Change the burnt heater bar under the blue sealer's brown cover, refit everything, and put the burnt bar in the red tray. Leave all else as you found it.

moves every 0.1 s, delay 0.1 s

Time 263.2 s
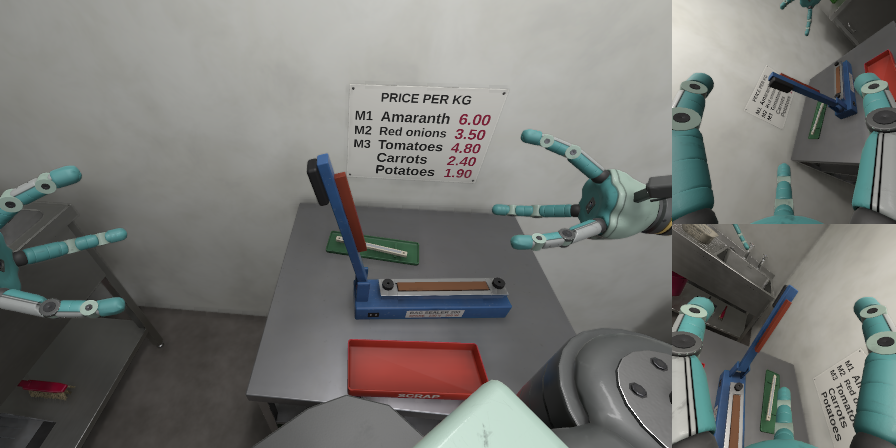C543 R565565342404508528526485595142t500418647i571541647m429541647e635553256 L432563317588507547540541418142t500582647i571459647m429459647e363553221 E467542

B507506534
B504502517
hold
hold
hold
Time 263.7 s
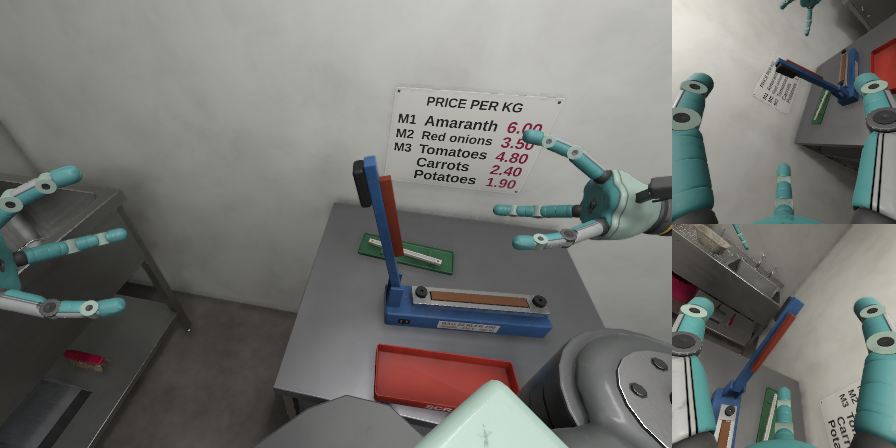C543 R565565342404507528527485595142t500418647i571541647m429541647e635553257 L432563317588507547540541418142t500582647i571459647m429459647e363553221 E467542

hold
hold
hold
hold
hold
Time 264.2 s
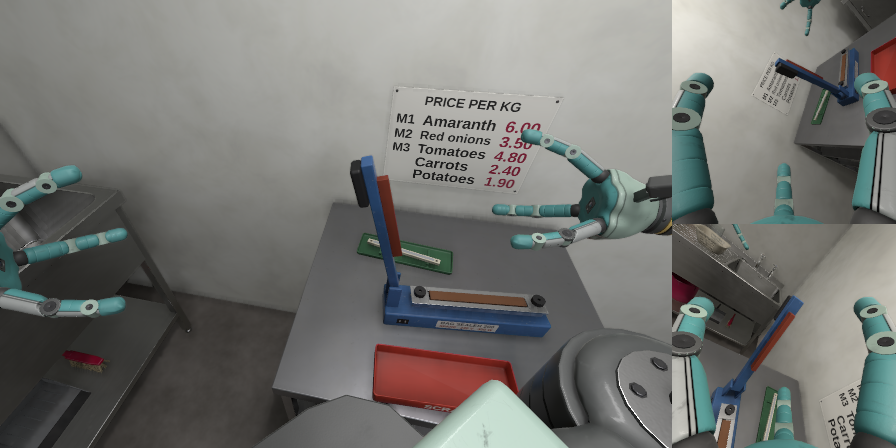C543 R565565342404507528526485595142t500418647i571541647m429541647e635553257 L431563318588507547540541418142t500582647i571459647m429459647e363553222 E467542

hold
E496501
E477505
E445512
E411519
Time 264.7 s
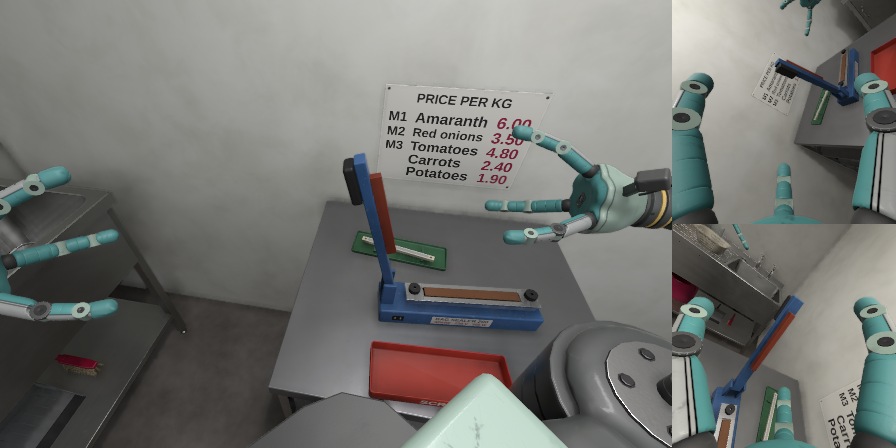C544 R556565347402507520519485597142t500418647i571541647m429541647e632552268 L425562312584507554547541422142t500582647i571459647m429459647e364553211 E462543

E388525
E382526
E395523
E426516
hold
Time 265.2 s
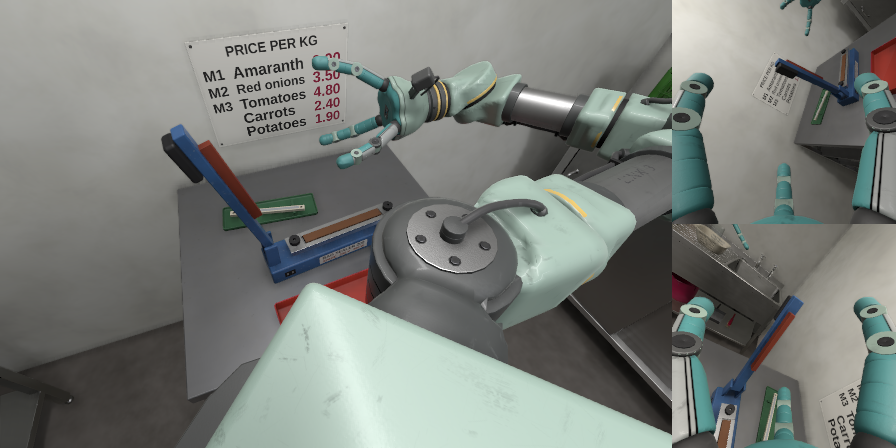C550 R488563361406507466465485593142t500418647i571541647m429541647e595550333 L395560262543507590581541458142t500582647i571459647m429459647e396551144 E431550

hold
hold
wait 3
R501499499t500501500i499500500m501500500
R503503501501500500500t500509500i492496500m508496500
R505509505503501500500t500512500i490494500m510494500
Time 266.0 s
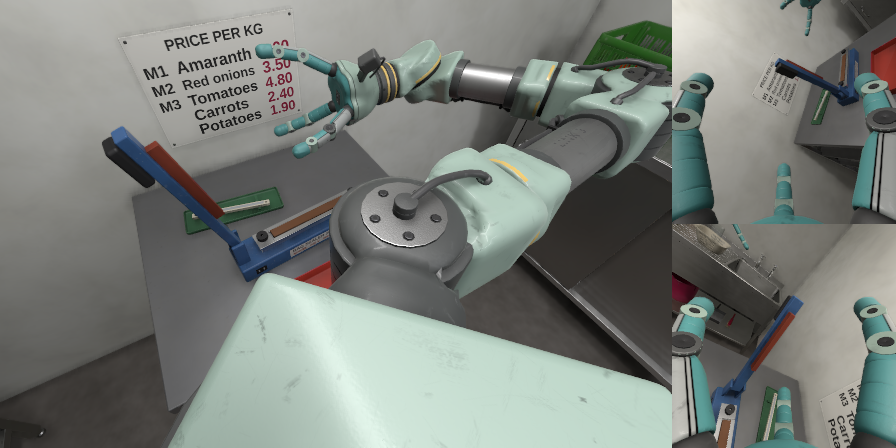C551 R480562360408507460460485590142t500418647i571541647m429541647e589550339 L393560256538507592583541463142t500582647i571459647m429459647e402551138 E427551

R510519511508504498500t500511500i491494500m509494500
R513527516514507496500t500508499i491495499m509495499
R516532519521510492500t500506500i491495500m509495500e509497488
R516532519526513489500t500505500i491495500m509495500e510493483
R516531517529514486500t500506500i490494500m510494500e511487480
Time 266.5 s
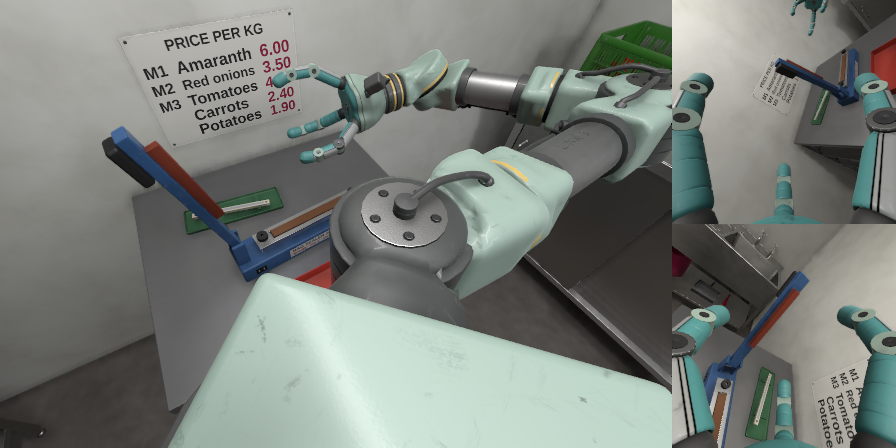C551 R484572366406517469465473590114t500434647i556532647m444532647e590551336 L393560256538507592583541463142t500582647i571459647m429459647e402551138 E427551

R515530516529514485500t500507500i490494500m510494500
R514529516529512482500t500508500i490494500m510494500
R513529517527510480500t500508500i490494500m510494500
R514531519525507476500t500508500i490494500m510494500
R514533520521506473500t500508500i490494500m510494500
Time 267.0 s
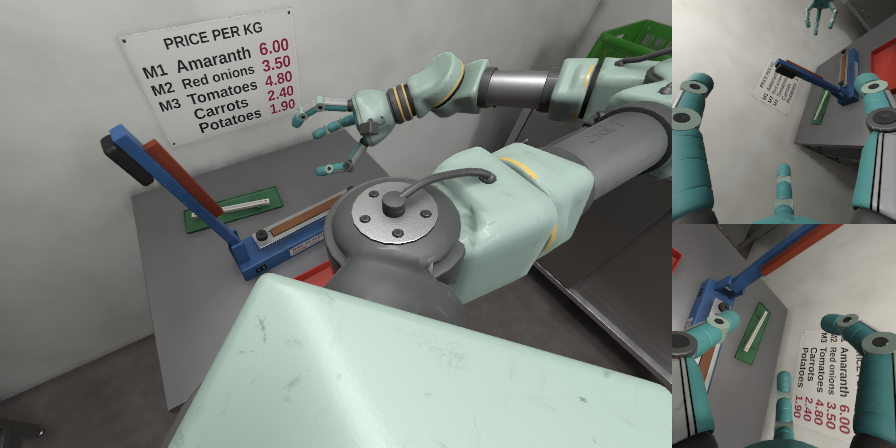C551 R491587375412547502471442576085t500444647i542524647m458524647e594540329 L393559256538507592583541463142t500582647i571459647m429459647e401550139 E427551

R513529518517504474500t500508500i489494500m511494500
R510525515513503477500t500511500i489494500m511494500
R509521513511502480500t500512500i490494500m510494500
R509521512509501481500t500512500i495497500m505497500
R510521512507500480500t500512500i496498500m504498500
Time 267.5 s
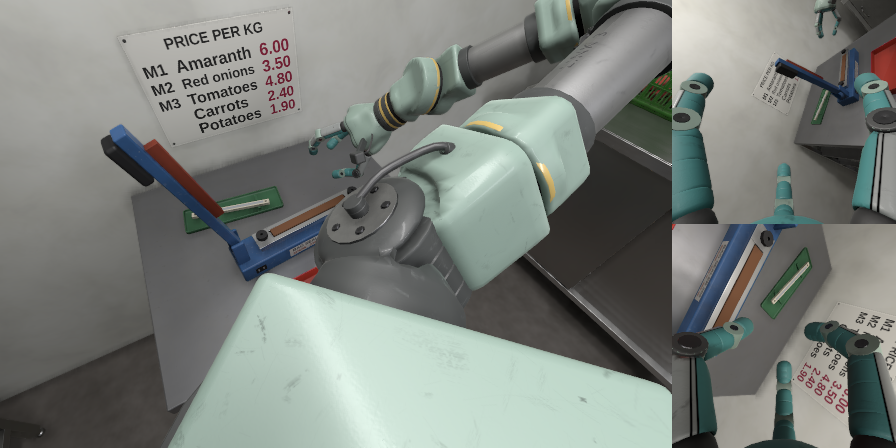C551 R497601384435573523452438562052t500459647i526515647m474515647e579513339 L393560256538507592583541463142t500582647i571459647m429459647e402550138 E427551

R510522514505500479500t500506499i498499499m502499499
R511525516502499477500t500510497i485491494m515491494
R512529518497497475500t500505500i499499500m501499500
R514533520492496473500t500508498i491494496m510494496
R515536523487495473500t500500502i506504503m494504503e429513537
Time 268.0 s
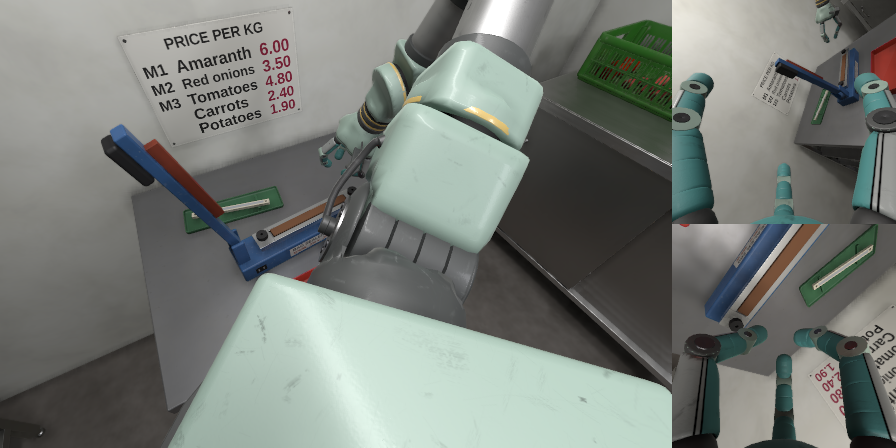C551 R502613391463589526432454557026t500474645i516509644m484509644e546497355 L394559256538507592583541463142t500582647i571459647m429459647e402550138 E427551

R517538526484494474500i505503502m495503502e438526536
R517538526484494479500
R516536523487495485500
R513527517492497492500
R510516510496498496500
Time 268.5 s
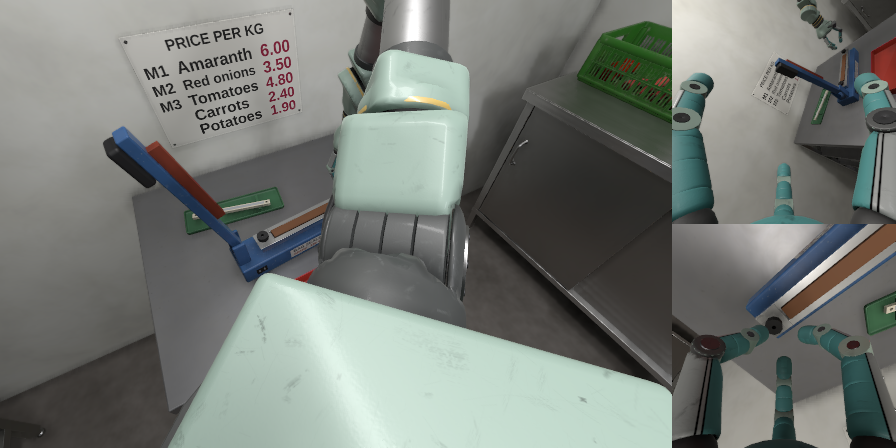C551 R510632402497600503417495556035t500474647i522513647m478513647e523510369 L394560256538507592583541463142t500582647i571459647m429459647e402551138 E427551

R506506504
hold
hold
hold
hold
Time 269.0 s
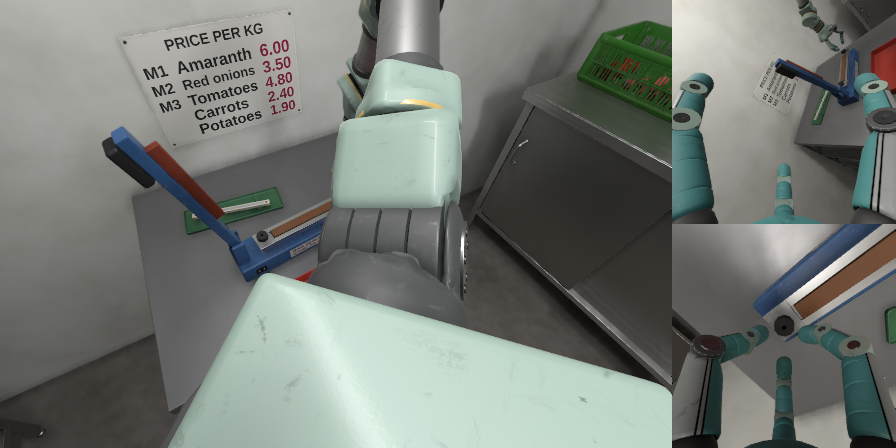C551 R512636405500600500416500555036t500473647i522513647m478513647e523516372 L394560256538507592583541463142t500582647i571459647m429459647e402551138 E427551

hold
hold
R501497498
hold
R501497498
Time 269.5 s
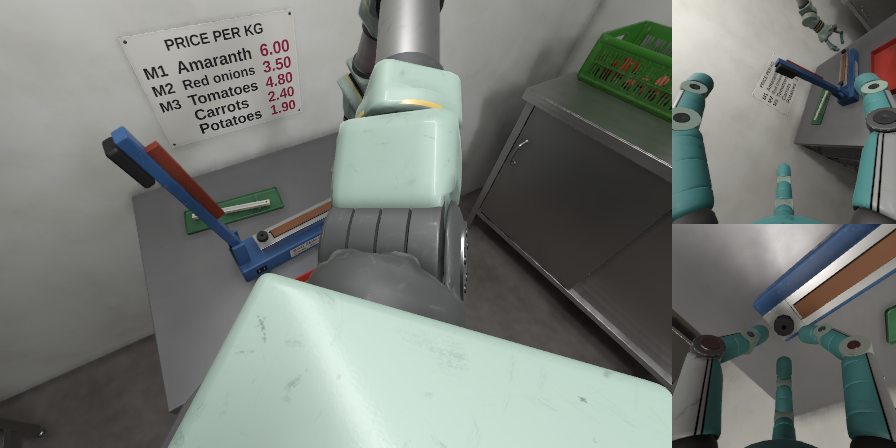C551 R512636405500600500416500555036t500473647i522513647m478513647e523516372 L394560256538507592583541463142t500582647i571459647m429459647e402550138 E427551

hold
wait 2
R501501499
R501504498
R501511498
R501516498
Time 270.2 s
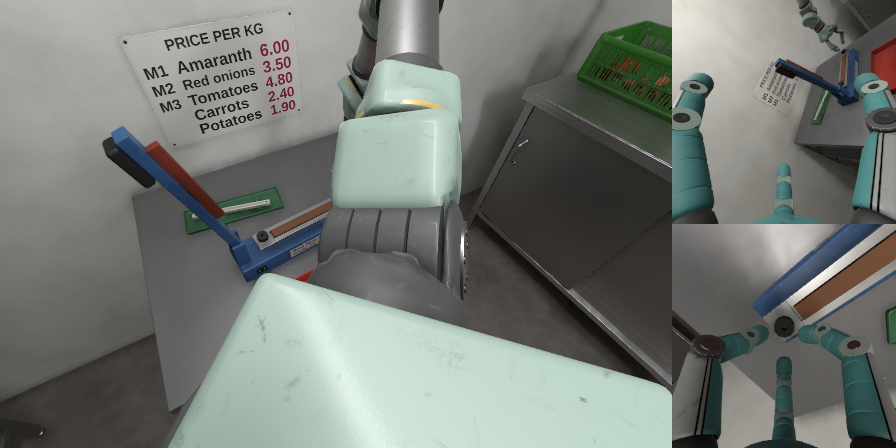C551 R512637405500600500416500555036t500473647i522513647m478513647e523516372 L394560256538507592583541463142t500582647i571459647m429459647e402550138 E427551

R501520499
R501520499
R501516499
R501510498
hold
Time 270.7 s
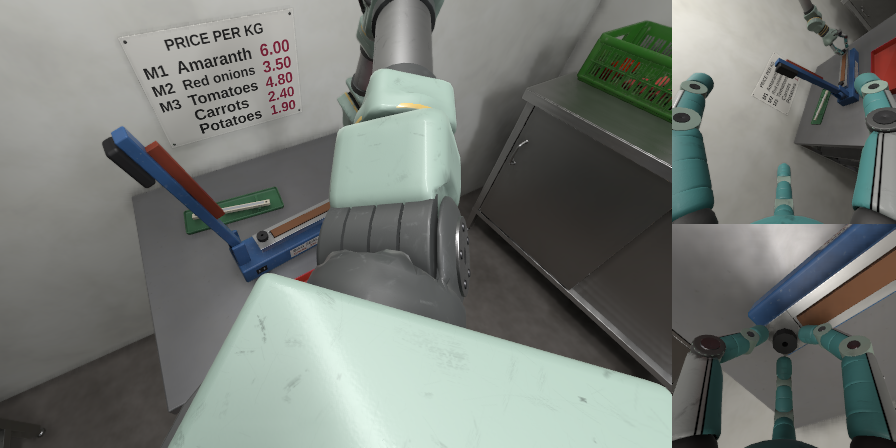C551 R512647405500600500416500555036t500473647i522513647m478513647e522524375 L394560256538507592583541463142t500582647i571459647m429459647e402550138 E427551

R501500499
hold
Rt500505500i496498500m504498500
Rt500506500i495497500m505497500
Rt500506500
Rt500502499i498499499m502499499
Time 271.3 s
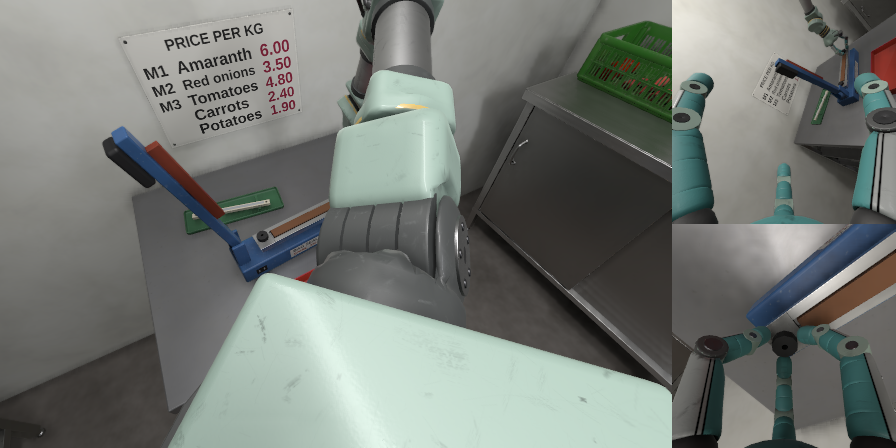C551 R512647405500600500416500555028t500478647i519511647m481511647e522525375 L394560256538507592583541463142t500582647i571459647m429459647e402550138 E427551

Rt500506497i492495496m508495496
Rt500512495i485491492m515491492
Rt500517492i478487487m522487487
Rt500518490i476486484m524486484
Rt500517491i477487485m523486485 L501499498
Rt500515492i479487487m521487487
hold
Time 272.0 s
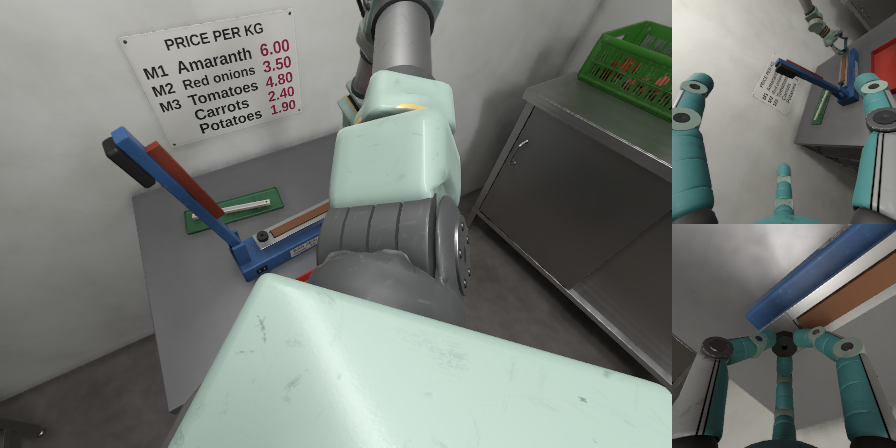C551 R512647405500600500416500555021t500483645i516510646m484510646e522525375 L394560256538507592583541463142t500582647i571459647m429459647e402550138 E427551

Ri480487487
Rm520487487
hold
R501497498500498500500
R501497498500486500500
R501497499501471500500
R502497499501454500500
R502497499501443500500
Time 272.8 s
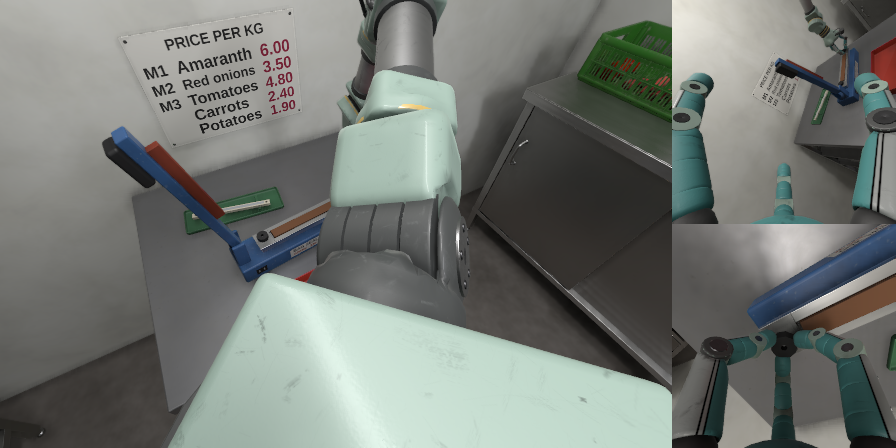C551 R512647404500600500406500535021t500483645i515512645m482508646e523525375 L394560256538507592583541463142t500582647i571459647m429459647e402551137 E427551

R502497500500437500500i483484488m524491487
R501497501500436500500
R501497501500436500500
R501497500501436500500
R501497500501436500500
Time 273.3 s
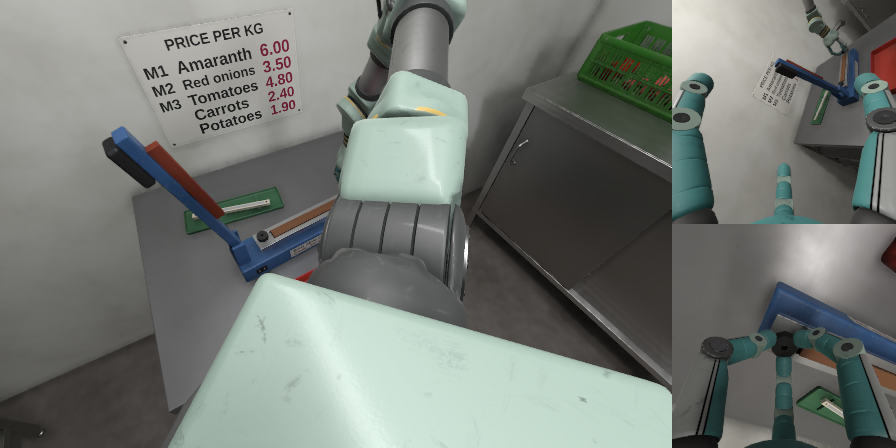C551 R512647405500600500425500434021t500483645i516510646m484510646e531527374 L394560256538507592583541463142t500582647i571459647m429459647e402551138 E427551

R500497499501436500500
R500497499500436500500
R500497499500436500500
R500497499500436500500
R500497499501436500500
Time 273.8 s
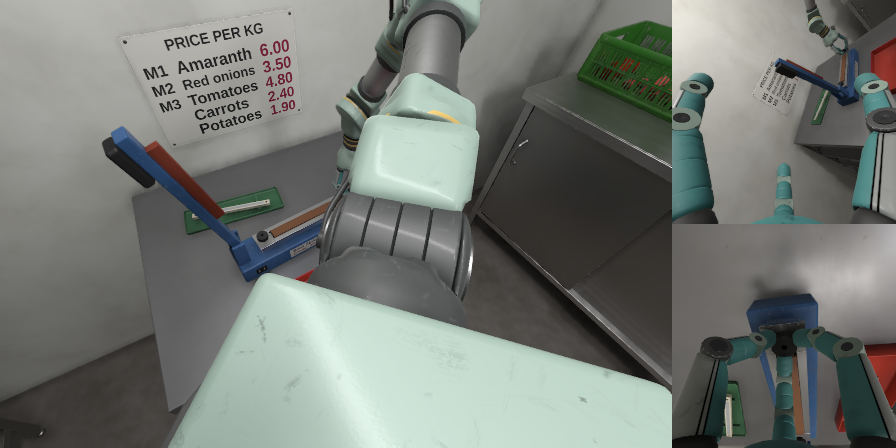C551 R512647405500600500505500400021t500482645i516510646m484510646e534529374 L394560256538507592583541463142t500582647i571459647m429459647e402551138 E427551

R500497499501436500500
R500497498500435500500
R500497498500435500500
R500497498500436500500
R500497498501436501500
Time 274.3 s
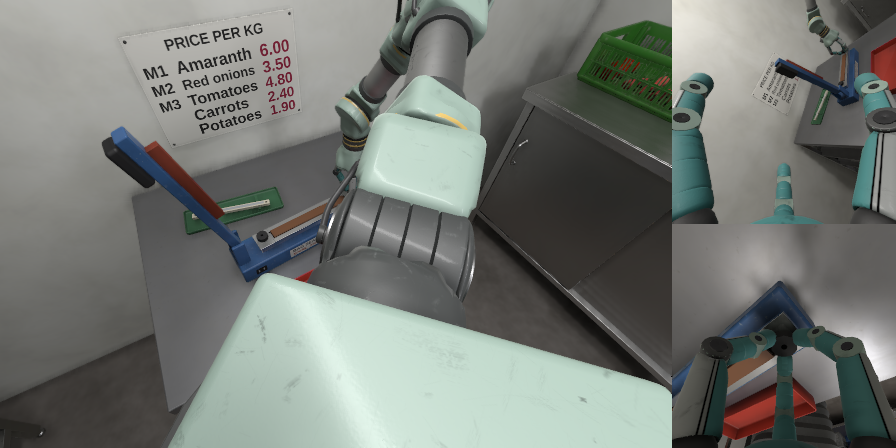C551 R512647405500600500588500452021t500482645i516509646m484510646e537530373 L394560256538507592583541463142t500582647i571459647m429459647e402551138 E427551

R500497498500436500500
R500497498500436500500
R500497498500436500500m520488487
R501497498500436500500
R501497497500436500500
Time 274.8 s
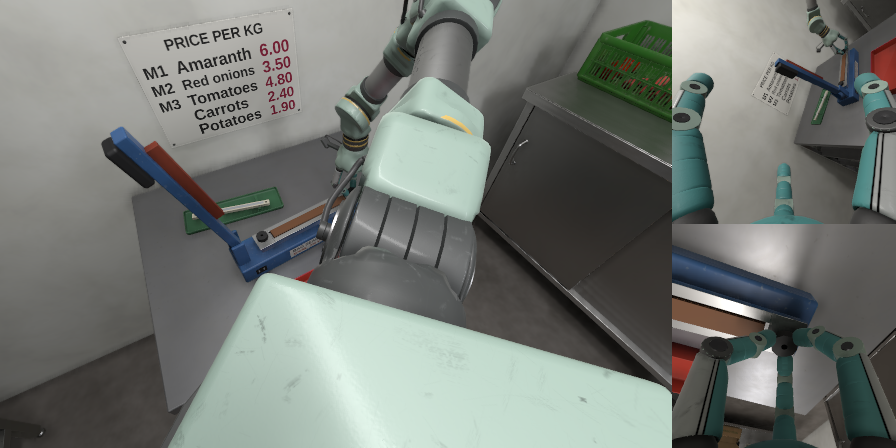C551 R512647405500600500588500548021t500482645i517509646m485510646e539531373 L394560256538507592583541463142t500582647i571459647m429459647e402551138 E427551

R501497497500436500500
R501497497500436500500
R501497497500436500500
R501497497500437500500t500512494i485489491m515490491
R501497497500443500500t500504498i495496497m505496497
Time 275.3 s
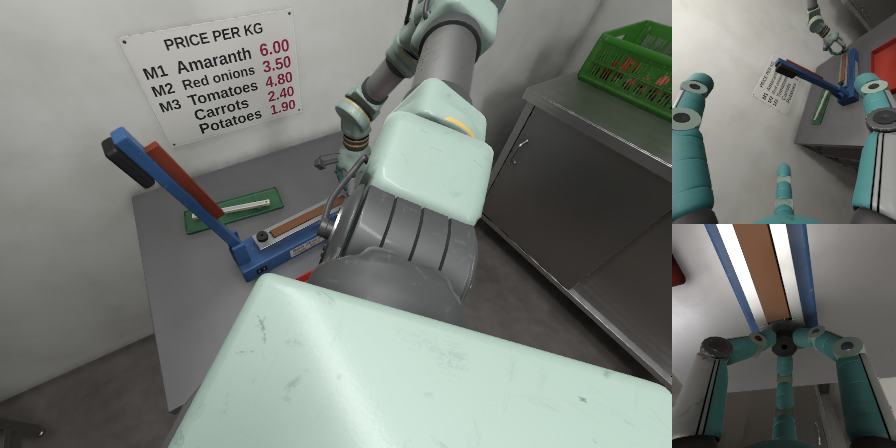C551 R512647404500600500507500600021t500482645i517509646m485510646e541532372 L394560256538507592583541463142t500582647i571459647m429459647e402551137 E427551

R501497498500453500500t500499500i501500500m499500500
R502497498500471500500t500498500i502501500m499501500
Rt500497500i503501500m498502500
R501498498500497500500t500496500i503501500m498502500
Rt500497500
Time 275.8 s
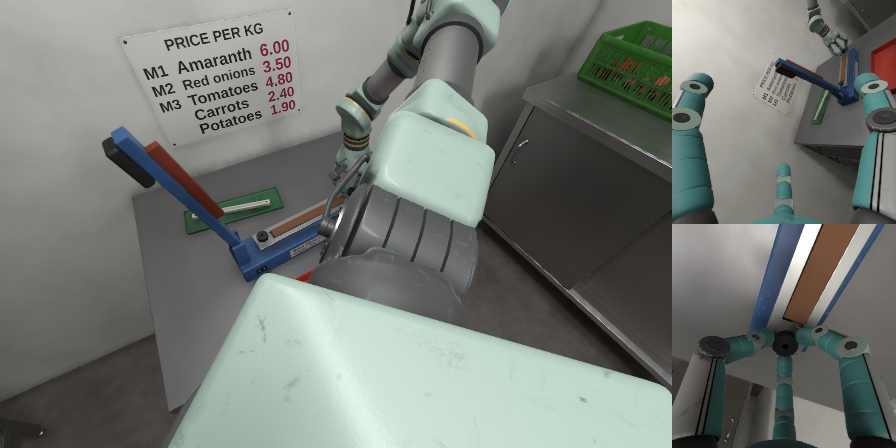C551 R512647405500600500455500589027t500479645i520511646m481512646e542532372 L394560256538507592583541463142t500582647i571459647m429459647e402551138 E427551

Rt500498500m498501500
R501499499t500498500i501501500m498501500
R501499499t500498501i501501500
R501499499500502500500t500498501m498500500
R501499499500514500500
R500498500500529500500t500499500
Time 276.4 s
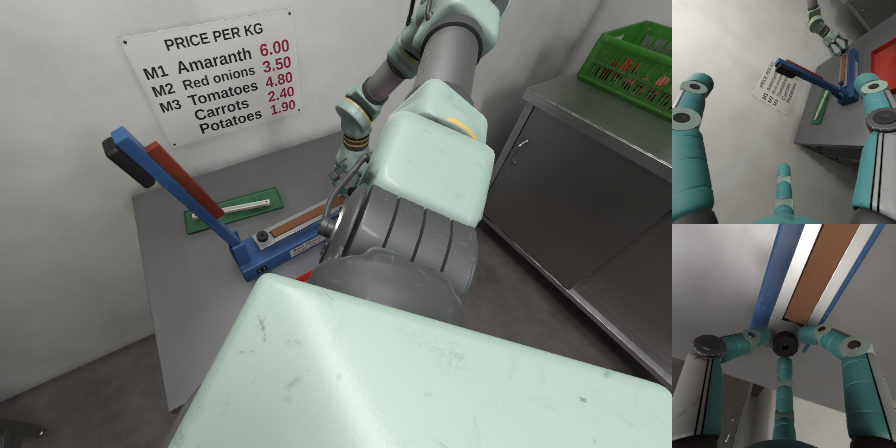C551 R512647405500600500456500590034t500475646i522513646m478513646e542532373 L394560256538507592583541463142t500582647i571459647m429459647e402551138 E427551

R500497500500546500500i501500500e501502500
R500497500500556500500
R501497499500561500500
R501498499500563500500
R501498499500564500500
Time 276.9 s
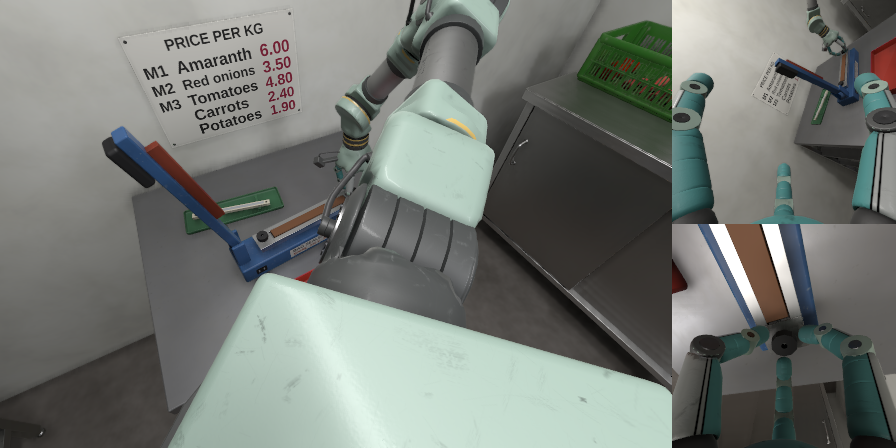C551 R512646405500600500531500595036t500474646i523513646m478513646e542532373 L394560256538507592583541463142t500582647i571459647m429459647e402551138 E427551

R500498499500564500500
R501498499501564500500
R501498498501563500500
R501499498500563501500
R501499498500564501500
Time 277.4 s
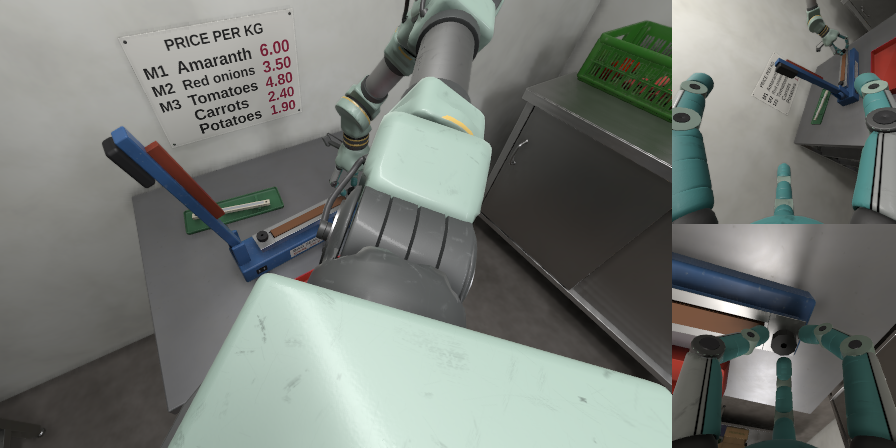C551 R512646405500600500599500515036t500474646i523513646m478513646e540531373 L394560256538507592583541463142t500582647i571459647m429459647e402551138 E427551

R501498499500564500500
R501498499500564500500
R500498499500563500500
R500498499500564500500
R500498499500564500500
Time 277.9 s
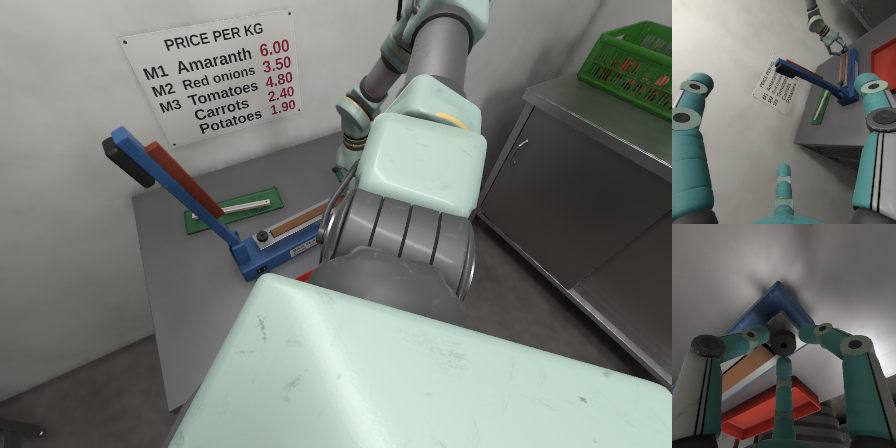C551 R512646405500600500573500432036t500474646i523513646m478513646e538529373 L394560256538507592583541463142t500582647i571459647m429459647e402551138 E427551

R501498499500564500500
R501498499500563501500e495499501
R501498499500563501500
R501499498500564500500
R501499499499564500500
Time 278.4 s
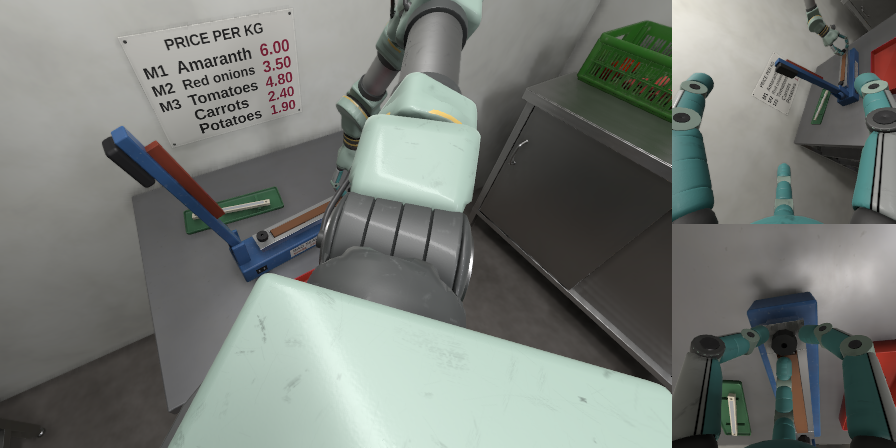C551 R512646405500600500482500402036t500474646i523513646m478513646e535528374 L394560256538507592583541463142t500582647i571459647m429459647e402550138 E427551

R501499498499564500500
R501499499500562500500t500503500i497499500m503498500
R501500499500555500500t500504500i496498500m504498500
R501500499500546500500t500504500
R501500499500529500500t500504500i496498500m504498500
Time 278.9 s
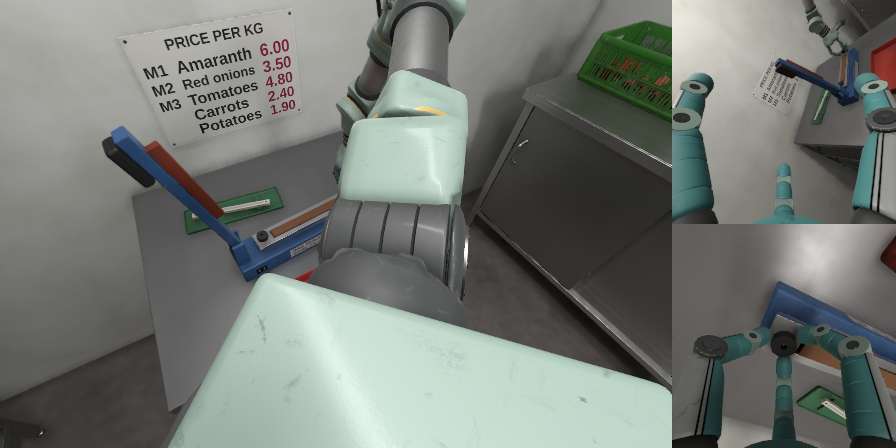C551 R512647405500600500410500457030t500477646i520512646m480511646e529526374 L394560256538507592583541463142t500582647i571459647m429459647e402550138 E427551

R501499499t500504500i496498500m504498500
Rt500502499i497499499m503498499
Rt500504498i493496497m507495497
Rt500507496i490494494m510493494
R501498499500498501500
R501498498500486500500i491495495
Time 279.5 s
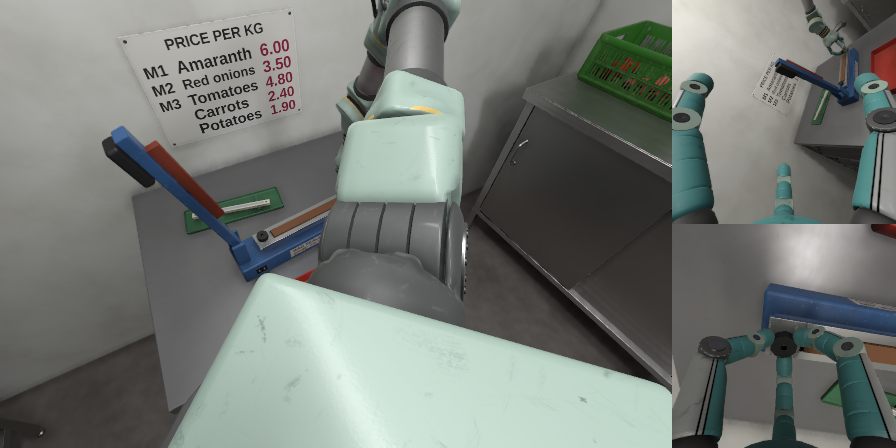C551 R512647405500600500403500474022t500481645i516509646m483510646e528526375 L394560256538507592583541463142t500582647i571459647m429459647e402550138 E427551

R501497498501471500500i492495496
R501497498501454500500
R502497498500444500500m510495495
R502497498500438500500
R502497498500437500500
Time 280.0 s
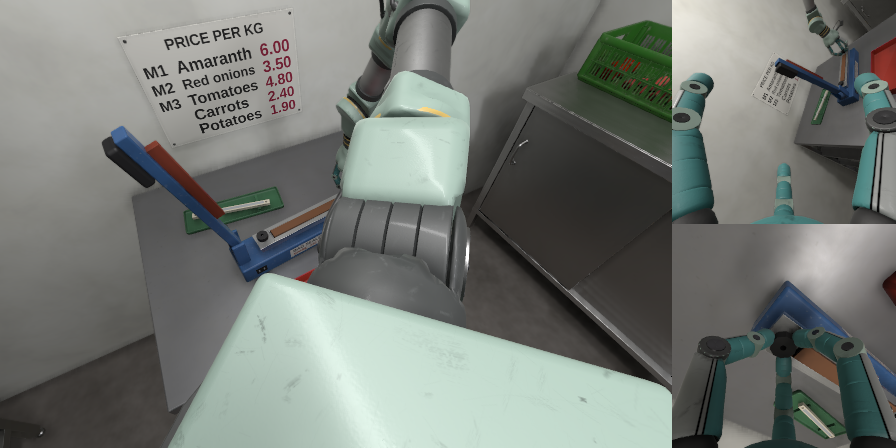C551 R512647405500600500434500425022t500481645i516510645m483509646e531527374 L394560256538507592583541463142t500582647i571459647m429459647e402550138 E427551

R502497498501436500500t500508497i491493496m511494495
R502497499501436500500t500509496i490493494m513493493
R501497499501436500500t500511495i489492493m515493492
R501497499500437500500
R501497499500437500500i489492494
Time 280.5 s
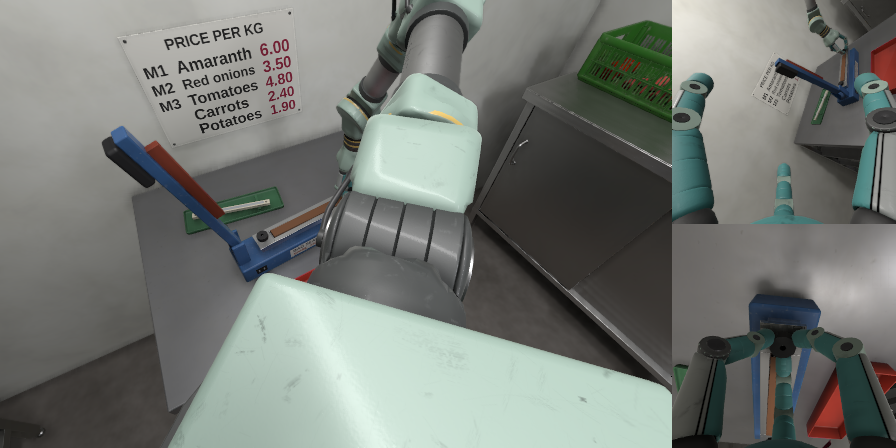C551 R512647405500600500528500404021t500481645i515509645m483509645e535529374 L394560256538507592583541463142t500582647i571459647m429459647e402550138 E427551

R501497499500437500500
R501497499501436500500
R501497499501436500500
R501497499501436500500
R501497499500437500500
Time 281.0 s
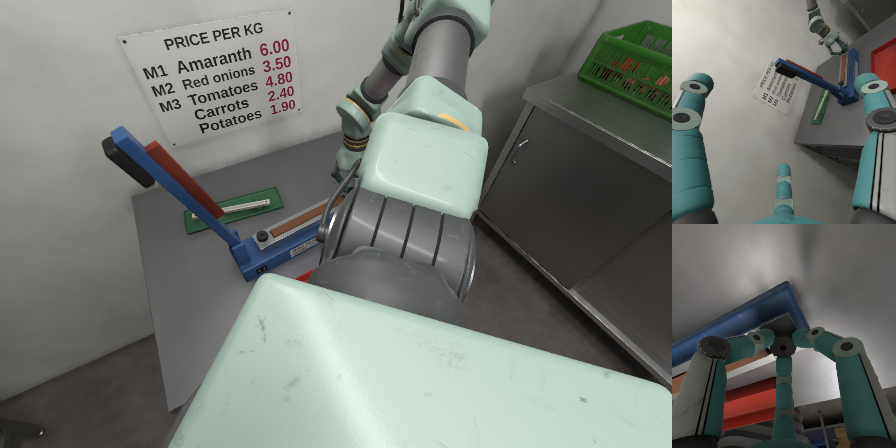C551 R512647405500600500598500481021t500481645i516509645m484510645e539530373 L394560256538507592583541463142t500582647i571459647m429459647e402550138 E427551

R501497499500437500500
R501497499500436500500
R501497499501436500500i489491493m513492493
R501497499501436500500
R501497499500436500500
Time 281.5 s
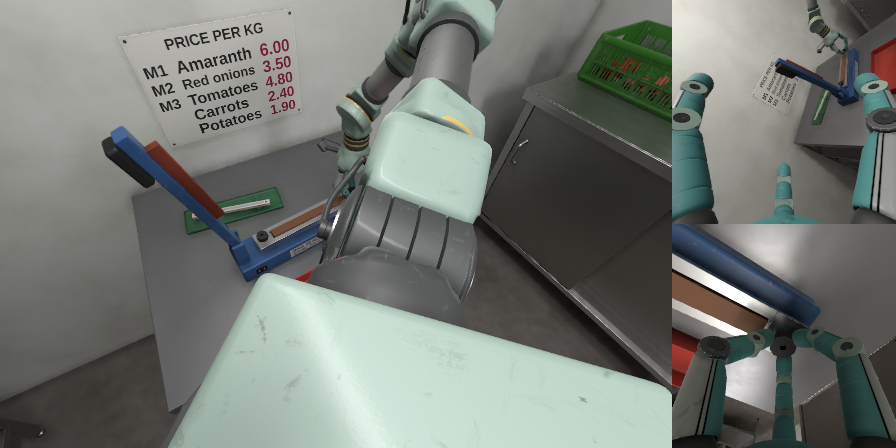C551 R512647405500600500576500565021t500481645i516509645m484509645e540531373 L394560256538507592583541463142t500582647i571459647m429459647e402550138 E427551

R501497499500436500500
R501497498500437500500
R500497498501438500500t500508496i491494495m510494495
R500497498501444500500t500503499i497498499m503498499
R501497498500454500500t500499500i501500500m499500500
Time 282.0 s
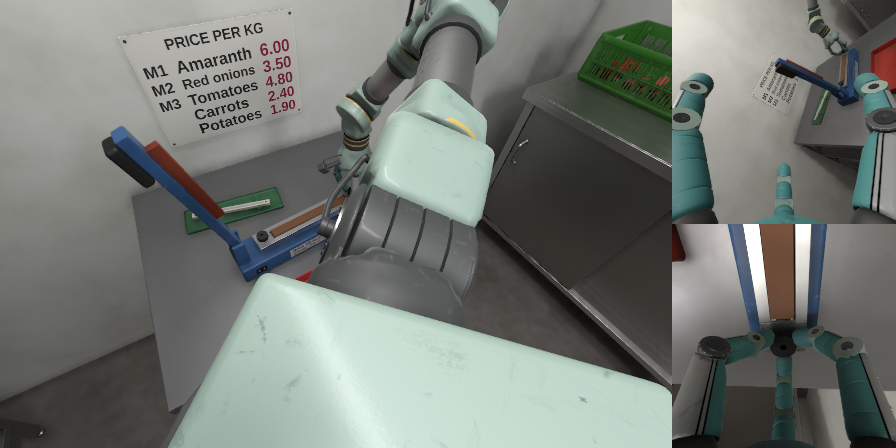C551 R512647405500600500479500598022t500480645i516509645m484510646e542532372 L394560256538507592583541463142t500582647i571459647m429459647e402550137 E427551

R501497498500471500500t500498500i502501500m498501500
Rt500497500i503501500m497501500
Rt500497500
Rt500498500
R501499499500500500500m499501500
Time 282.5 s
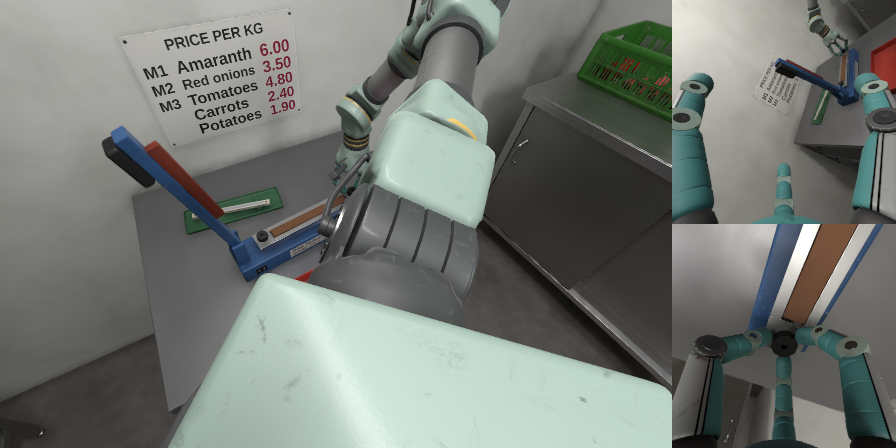C551 R512647405500600500455500589030t500476646i520511646m480511646e542532373 L394560256538507592583541463142t500582647i571459647m429459647e402550138 E427551

Rt500499500i502501500m498501500
Rt500498500i502502500
R500498499500502500500t500498501m498501501
R500497499500514500500
R500496499500529500500i501501501
R501496498500546500500
R501497498500556500500e500500500
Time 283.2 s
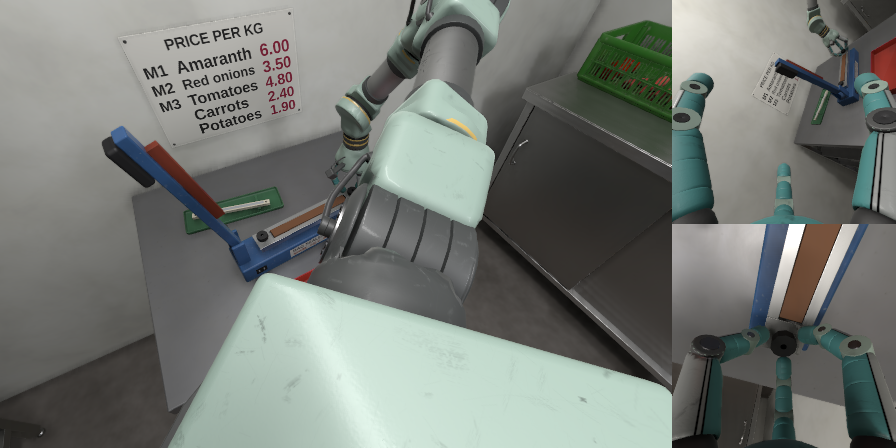C551 R512646405500600500469500595035t500474646i522512646m478512647e542532373 L394560256538507592583541463142t500582647i571459647m429459647e402550138 E427551

R501498498500562500500
R501498499500563500500
R501499499500563500500
R501498499500563500500
R500498499500564501500
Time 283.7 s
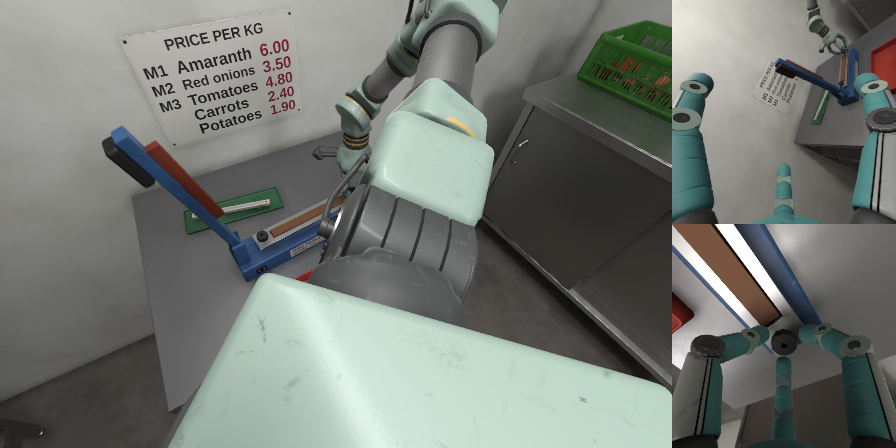C551 R512646405500600500566500575035t500474646i523513647m478513647e541531373 L394560256538507592583541463142t500582647i571459647m429459647e402550138 E427551

R501498499500564500500
R500498499500564500500
R501498499500564500500
R501498499500564500500
R501499498500563500500
